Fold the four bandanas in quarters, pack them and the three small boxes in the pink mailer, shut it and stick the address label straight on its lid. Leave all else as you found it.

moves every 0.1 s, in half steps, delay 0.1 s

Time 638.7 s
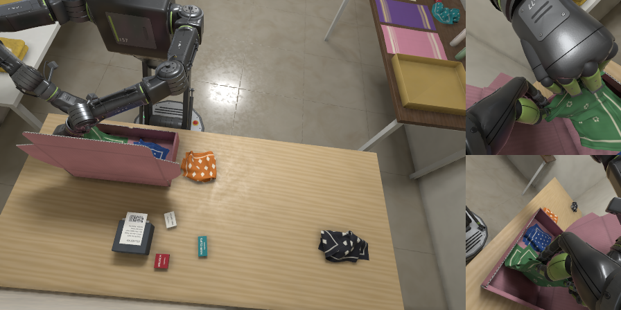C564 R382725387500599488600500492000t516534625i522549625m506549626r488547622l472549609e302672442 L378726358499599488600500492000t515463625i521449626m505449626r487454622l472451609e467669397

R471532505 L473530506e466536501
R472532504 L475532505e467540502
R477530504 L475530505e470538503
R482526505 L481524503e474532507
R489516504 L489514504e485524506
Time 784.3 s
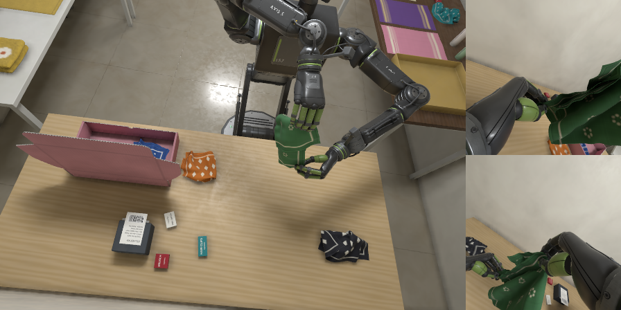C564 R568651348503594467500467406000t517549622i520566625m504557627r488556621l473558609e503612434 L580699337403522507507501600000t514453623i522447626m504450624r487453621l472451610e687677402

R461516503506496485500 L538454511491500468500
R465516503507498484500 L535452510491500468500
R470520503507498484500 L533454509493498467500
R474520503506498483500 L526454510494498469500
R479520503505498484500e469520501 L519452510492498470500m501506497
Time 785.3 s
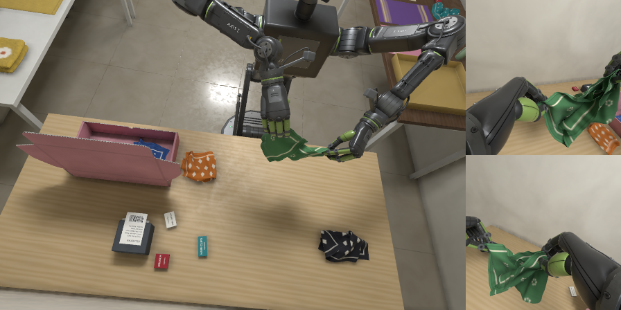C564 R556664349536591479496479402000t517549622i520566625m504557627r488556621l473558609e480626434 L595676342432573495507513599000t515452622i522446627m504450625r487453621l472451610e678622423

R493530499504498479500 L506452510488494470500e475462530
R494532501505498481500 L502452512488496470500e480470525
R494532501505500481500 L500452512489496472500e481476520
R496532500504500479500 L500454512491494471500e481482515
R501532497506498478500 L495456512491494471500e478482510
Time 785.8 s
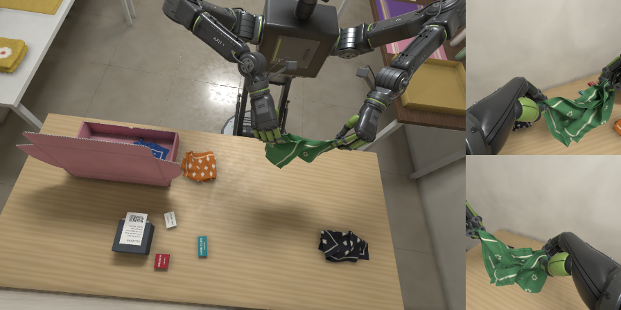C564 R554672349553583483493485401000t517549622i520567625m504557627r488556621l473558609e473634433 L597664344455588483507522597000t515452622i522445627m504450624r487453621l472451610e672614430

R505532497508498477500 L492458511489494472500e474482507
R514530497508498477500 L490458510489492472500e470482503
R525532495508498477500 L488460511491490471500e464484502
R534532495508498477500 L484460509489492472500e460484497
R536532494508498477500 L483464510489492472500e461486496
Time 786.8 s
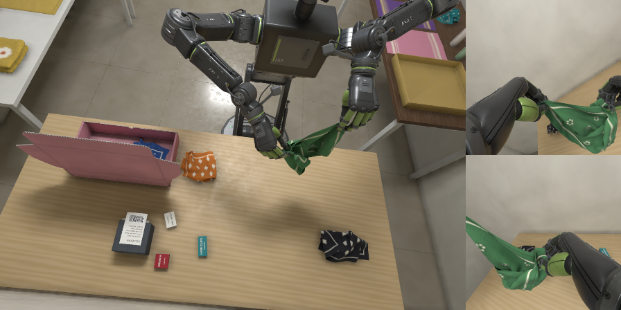C564 R565686346579562494492500400000t517549622i520567625m504557627r488556621l473558609e473644425 L593648346497594466507534594000t515452622i522445627m504451624r487453621l472451610e659608432

hold
hold
hold
R503498501 L503498501
L507500501
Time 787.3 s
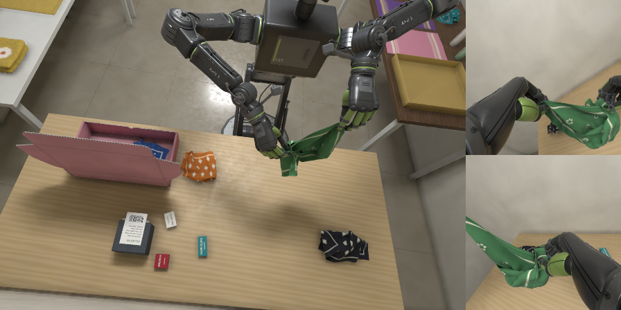C564 R565686346579562494492500400000t517549622i520567625m504557627r488556621l473558609e473644425 L593648346497594466507534594000t515452622i522445627m504451624r487453621l472451610e659608431

R504498503
hold
hold
R501498502
hold
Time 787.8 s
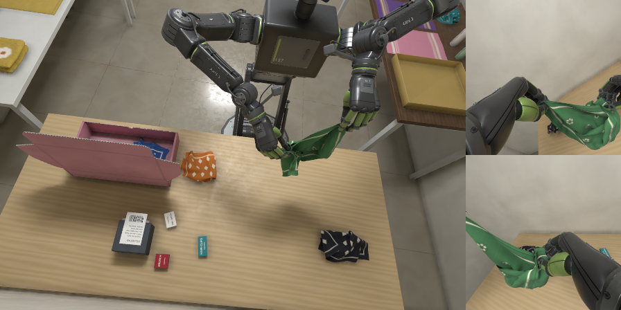C564 R565686346578562494492500400000t517549622i520567625m504557627r488556621l473558609e473644424 L594648346497594466507534594000t515452622i522445627m504451624r487453621l472451610e659608431

Rt499506497i500494499m501494497r499502500l499502500
Rt498491501i500499500m500504498r499509501l499508500
Rt498477503i501503501m500511499r500512500l500514500
Rt497474503i501505501m500511499r501509500
Rt499480501m500512500r500508500l501508500
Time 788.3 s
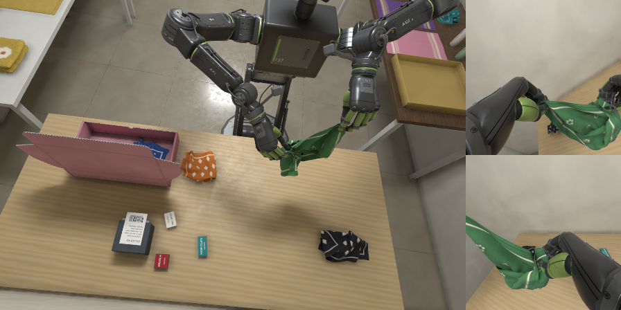C564 R565686346579562494492500400015t516535624i521568625m504563625r487566622l472568609e473644424 L594648346497594466507534594000t515452622i522445627m504451624r487453621l472451610e659608431

Rt500491500i500502500m500506500r500505500
Rl500502500
hold
hold
Rt500501500
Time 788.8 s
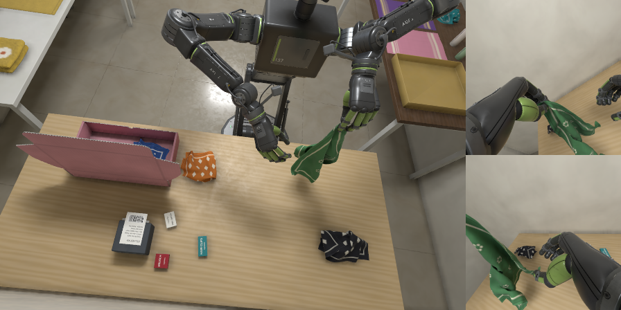C564 R565686346578562494492500400034t515522624i521571626m504571625r488572622l473574609e473644424 L594648346497594466507534594000t515452622i522445627m504451624r487453621l472451610e659608431

hold
hold
hold
hold
hold
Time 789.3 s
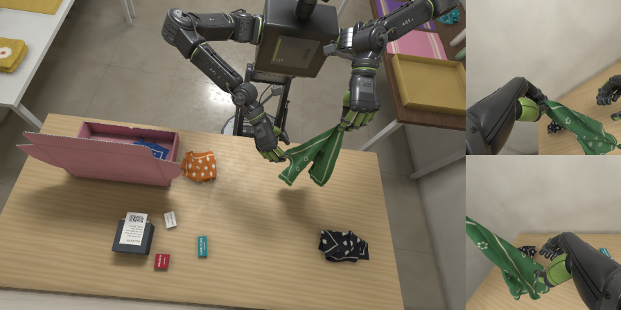C564 R565686346578562494492500400034t515522624i521571626m504571625r488572622l473574609e473644424 L594648346497594466507534594000t515452622i522445627m504451624r487453621l472451610e659608431

hold
hold
hold
hold
R502498503
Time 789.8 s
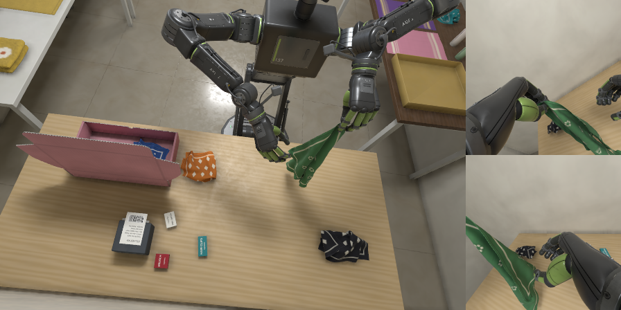C564 R565686346578562494492500400034t515523624i521571626m504571625r488572622l473574609e473644424 L594648346497594466507534594000t515452622i522445627m504451624r487453621l472451610e659608431

hold
hold
hold
R497498504499500498500t500501500i500499500m500499500r500499500l500499500
R478502505499500494500
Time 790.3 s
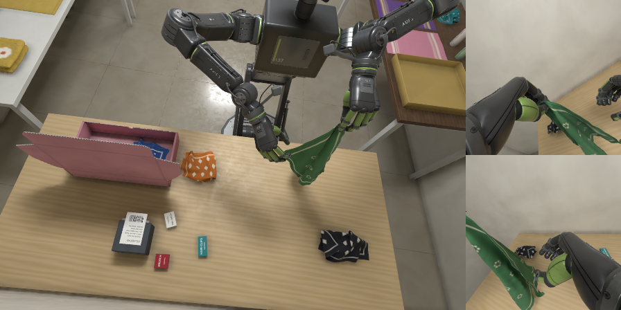C564 R565686346579562494492500400033t515523624i521571626m504571625r488572622l473574609e473644425 L594648346497594466507534594000t515452622i522445627m504451624r487453621l472451610e659608431

R458508507499500487500
R451518507499498478500
R456532506498498476500
R468550504497500479500
R484564504498500480500
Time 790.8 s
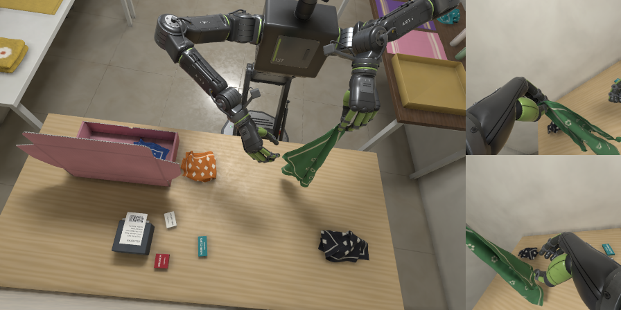C564 R556689347587549494493500400032t515523624i521570626m504570625r488571622l473573609e464655430 L593648346497594466507534594000t515452622i522445627m504451624r487453621l472451610e659608431

R497570502499500482500
R501570502499500487500e491580496 Le497500499
R499568503499500489500e490602503 Le497500499
R497564502499500489500e494612510 Le497500499
R499560503500500491500
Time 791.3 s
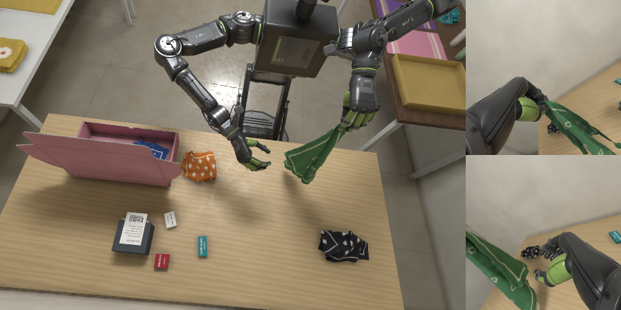C564 R553707347593535493492500400032t515523624i521570626m504570625r488571622l473573609e460676430 L594648346497594466507534594000t515452622i522445627m504451624r487453621l472451610e659608431

R499540503
R504514503499500498500
hold
R504498503
hold
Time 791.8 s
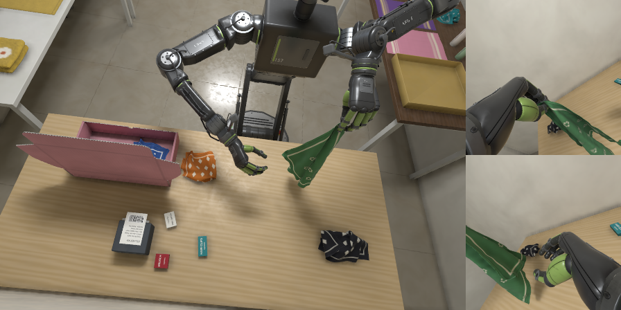C564 R553716347595531493492500400032t515523624i521570626m504570625r488571622l473573609e461691432 L594648346497594466507534594000t515452622i522445627m504451624r487453621l472451610e659608432

hold
hold
hold
hold
hold
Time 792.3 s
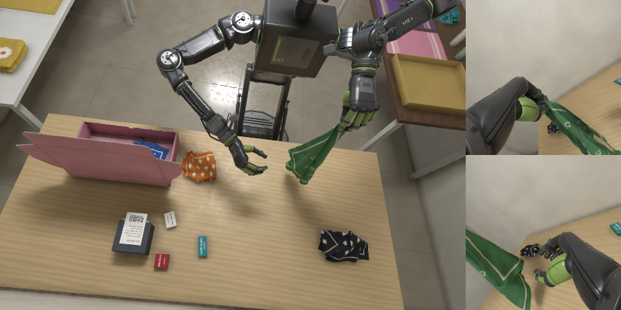C564 R553716347595531493492500400032t515523624i521570626m504570625r488571622l473573609e461691432 L593648346497594466507534594000t515452622i522445627m504451624r487453621l472451610e659608432

hold
hold
hold
hold
hold
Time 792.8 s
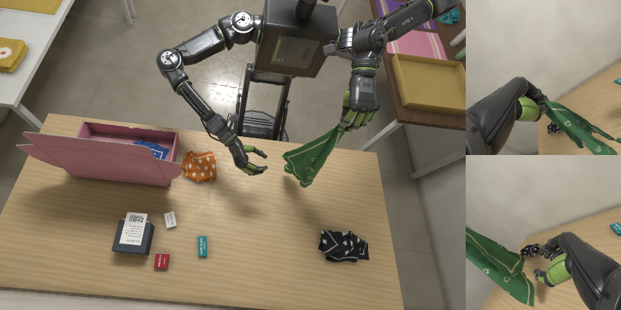C564 R553716347595531493492500400032t515523624i521570626m504570625r488571622l473573609e461691432 L593648346497594466507534594000t515452622i522445627m504451624r487453621l472451610e659608432

hold
hold
hold
hold
hold
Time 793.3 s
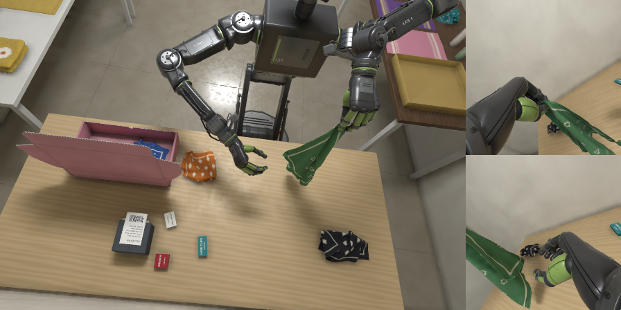C564 R553716347595531493492500400032t515523624i521570626m504570625r488571622l473573609e461691432 L593648346497594466507534594000t515452622i522445627m504451624r487453621l472451610e659608432

hold
hold
hold
hold
hold
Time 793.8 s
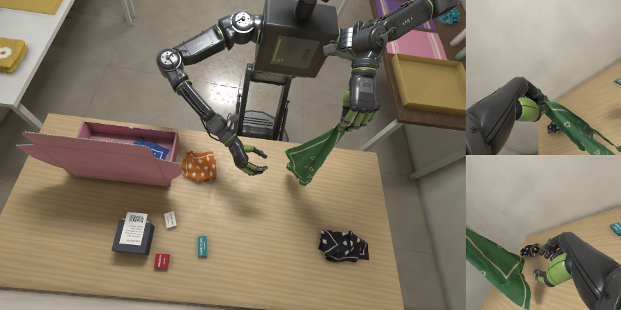C564 R553716347595531493492500400032t515523624i521570626m504570625r488571622l473573609e461691432 L593648346497594466507534594000t515452622i522445627m504451624r487453621l472451610e659608432

hold
hold
hold
hold
hold
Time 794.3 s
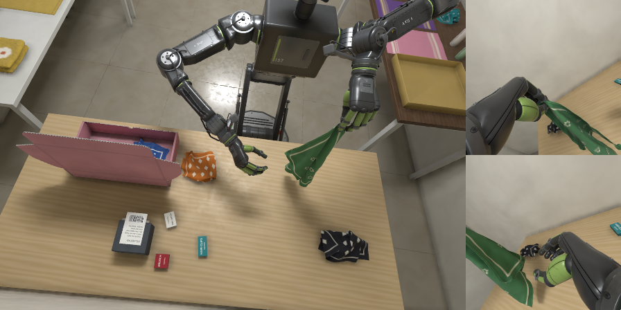C564 R553716347595531493492500400032t515523624i521570626m504570625r488571622l473573609e461691432 L593648346497594466507534594000t515452622i522445627m504451624r487453621l472451610e659608432

hold
hold
hold
hold
hold
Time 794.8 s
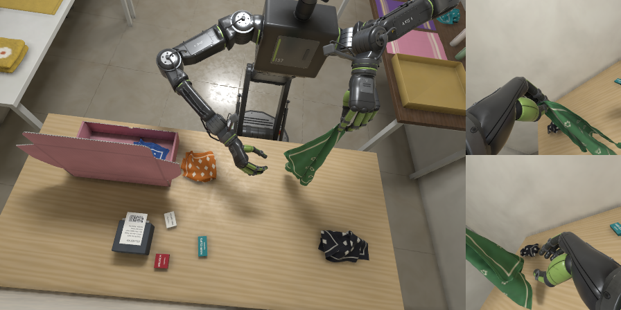C564 R553716347595531493492500400032t515523624i521570626m504570625r488571622l473573609e461691432 L593648346497594466507534594000t515452622i522445627m504451624r487453621l472451610e659608432

hold
hold
hold
hold
hold
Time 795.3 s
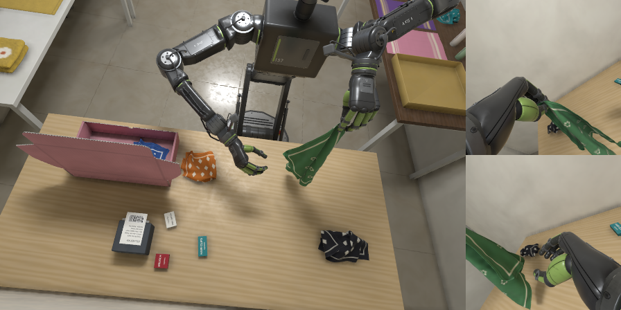C564 R553716347595531493492500400032t515523624i521570626m504570625r488571622l473573609e461691432 L593648346497594466507534594000t515452622i522445627m504451624r487453621l472451610e659608432

hold
hold
hold
hold
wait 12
R502494503501502502500t500501500i500499500m500499500r500499500l500499500 L497498502500494500500e489500492
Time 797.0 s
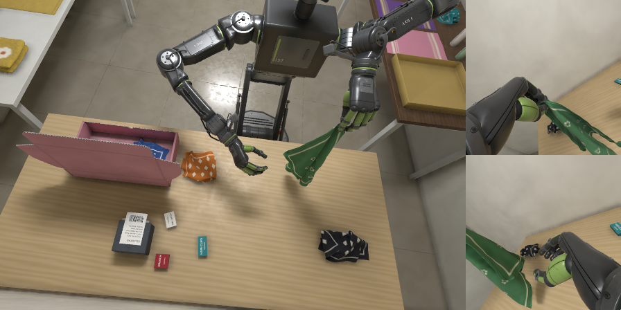C564 R553716347595531493492500400032t515523624i521570626m504570625r488571622l473573609e461691432 L593648346497594466507534594000t515452622i522445627m504451624r487453621l472451610e659608432

R499490507501506502500 L490498503500488500500e480500488
R500486509500506500500l500499500 L484498504499484498500e473500485
R491486509501508502500e510406485 L482496505499482498500e470500483
R482488508500512504500e513408490 L481498503500482500500e466500480
R479484507498514505500 L479498503500480500500e462504477
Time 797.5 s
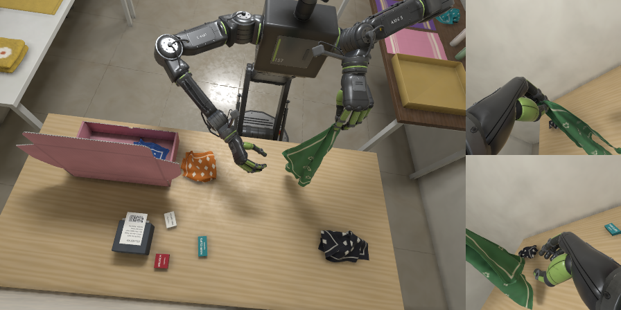C564 R550713348593532486485500401030t516524624i521569626m504569625r488570622l473572609e462667428 L589648346502594466494534594000t515452622i522445627m504451624r487453621l472451610e652608428

R483486510500514504500 L477498504500478500500e456506474
R484486509502514503500 L475498505500476500500e456508474
R486486508502514503500e506462506 L478498505498478501500e456510474
R489486509500514504500e505468509 L478498505497478499500e454512475
R489484509500514504500e501474511 L477498504500478500500e450516473
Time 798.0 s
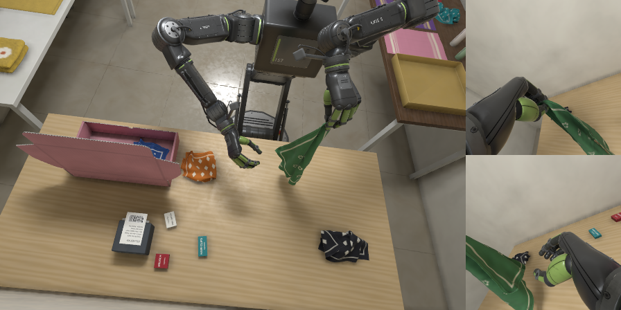C564 R545711349590536474472501404030t515524624i521569626m504569625r488570622l473572609e464657430 L583648347509594467476534591000t516452622i522445627m504451624r487453621l472451610e643609422

R487484510500512504500e498480513 L477498504500478500500e446514477
R485486510502512503500e494486517 L479498503500476500500
R486486508502514503500e493492516 L477498504500476500500
R489488509500512504500e493496513 L480498504500480500500e453516485
R493490508499508503500e496496509 L486498503497486499500e469518481
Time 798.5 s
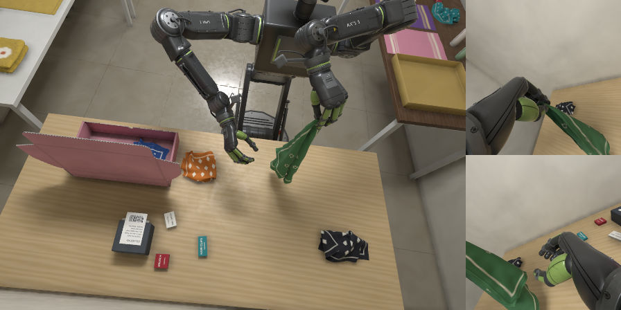C564 R540708351584540463459500409030t516524624i521569626m504569625r488570622l473572609e463651435 L575648348516594470455534583000t515452622i522445627m504451624r487453621l472451610e626613417

R497494504501504502500e498498505 L496500500498492501500e482514487
R503494501501502502500e499500503
R504496503e500502500 L505496504500500500500
hold
hold
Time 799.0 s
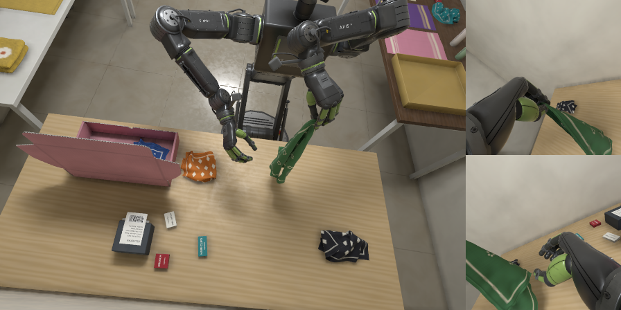C564 R539707351582541461457500410030t515524624i521569626m504569625r488570622l473572609e462651435 L575648348517594470452534581000t516452622i522445627m504451624r487453621l472451610e624615416

L501498502
hold
hold
hold
hold
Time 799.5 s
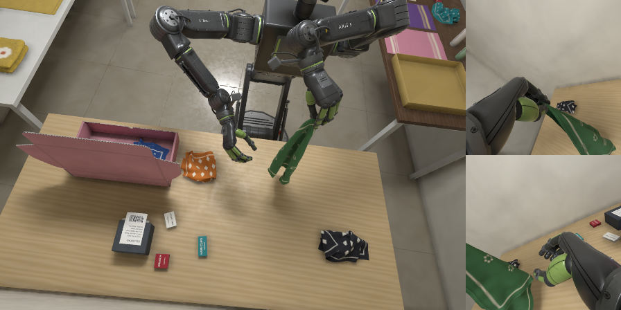C564 R539707351583541461457500410030t515524624i521569626m504569625r488570622l473572609e462651435 L574648348517594470452535581000t516452622i522444627m504451624r487453621l472451610e624615416

hold
hold
hold
hold
hold
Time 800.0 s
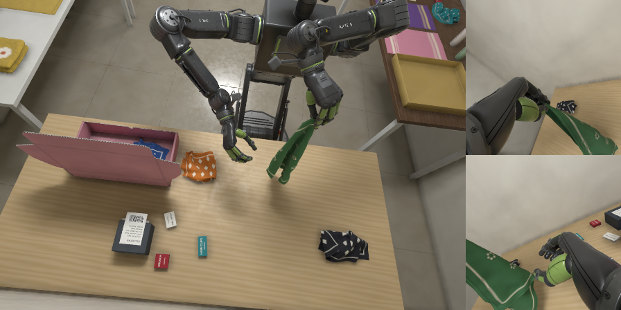C564 R539707351583541461457500410030t515524624i521569626m504569625r488570622l473572609e462651435 L574648348517594470453534581000t516452622i522444627m504451624r487453621l472451610e624615416

hold
hold
L502498503
hold
hold
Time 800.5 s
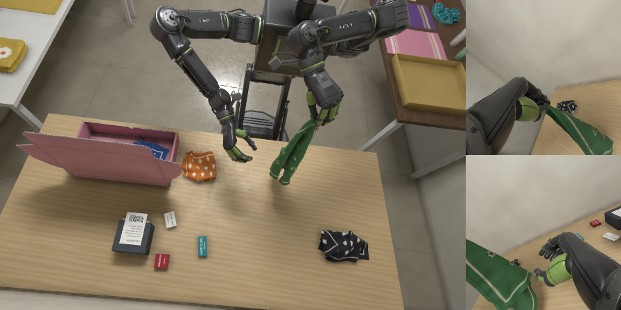C564 R539707351583541461457500410030t515524624i521569626m504569625r488570622l473572609e462651435 L575648348517594470452534581000t516452622i522445627m504451624r487453621l472451610e624615416

hold
hold
hold
hold
hold
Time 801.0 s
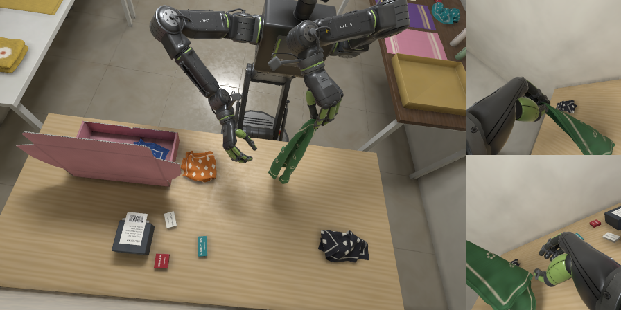C564 R539707351583541461457500410030t515524624i521569626m504569625r488570622l473572609e462651435 L575648348517594470452534581000t516452622i522445627m504451624r487453621l472451610e624615416

hold
hold
hold
hold
hold
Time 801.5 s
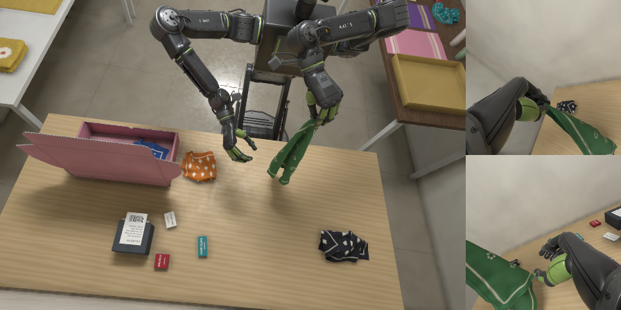C564 R539707351583541461457500410030t515524624i521569626m504569625r488570622l473572609e462651435 L575648348517594470452534581000t516452622i522445627m504451624r487453621l472451610e624615416

hold
hold
hold
hold
hold
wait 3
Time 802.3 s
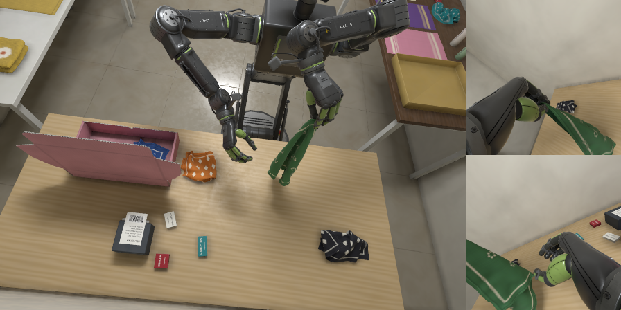C564 R539707351583541461457500410030t515524624i521569626m504569625r488570622l473572609e462651435 L575648348517594470452534581000t516452622i522445627m504451624r487453621l472451610e624615416

hold
hold
hold
hold
hold
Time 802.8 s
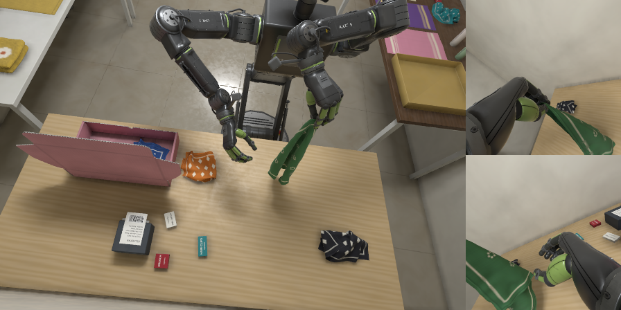C564 R539707351583541461457500410030t515524624i521569626m504569625r488570622l473572609e462651435 L575648348517594470452534581000t516452622i522445627m504451624r487453621l472451610e624615416

hold
hold
hold
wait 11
R524488505499488498500i500498500r500497500l500497500
R541480507496476497500t500506499i500496499m500498500 L503498501e500508488
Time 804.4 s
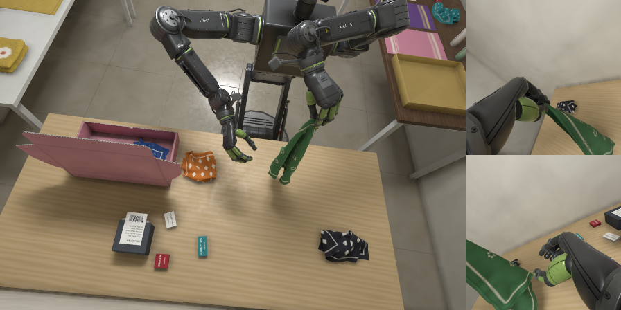C564 R541706351584540464461500408030t515524624i521569626m504569625r488569622l473572609e462651435 L574648348517594470452534581000t516452622i522445627m504451624r487453621l472451610e624615416

R542480509495474496500t500503500i500498500m500497500 L503498498e500512484
R537480509496474497500t500507499i500496499l500499500 L503498496e498512485
R533480514497474499500t499498500i500501500m501500500 L503498496e498512488
R528480514497474502500t499499500i500501500m500499500 L503498496e498512488
R522482515496474505500 L502498495e497514486
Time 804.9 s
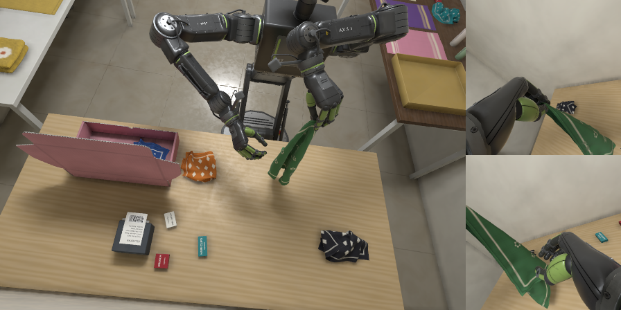C564 R551701355591538485485497401024t515528624i521566625m504567625r488567622l473569609e460658435 L574648346517594470452534581000t516452622i522445627m504451624r487453621l472451610e624618412

R514486513495474507500 L502496492e497512486
R504490511497476511500 L502498492e497514486
R491496509497478515500 L501498490e495514487
R477500508497482520500e491520512 L501498490e495514487
R465504503499486523500e492508511 L501498490e494514485
